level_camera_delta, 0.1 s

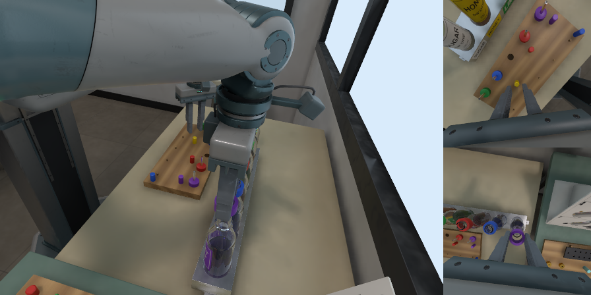R 39 318 282, 0 100 0, -24 0 -97, 39. L -54 471 759, 0 100 0, -86 0 -52, 30. Base. Camera 559, 6 59 81, 100 -9 0

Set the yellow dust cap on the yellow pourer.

R500504500500500500490 L500511500 B500500500
